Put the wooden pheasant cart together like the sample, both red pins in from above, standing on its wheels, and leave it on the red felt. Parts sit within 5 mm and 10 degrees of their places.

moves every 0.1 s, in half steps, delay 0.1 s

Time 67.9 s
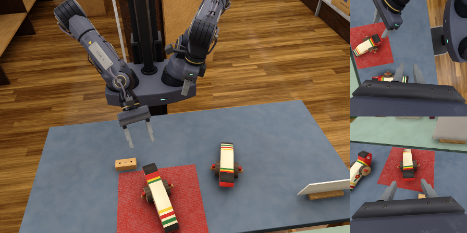C543 R466696420526571435407500463066e404609503 L505662452476597502515501599024e538607527

done
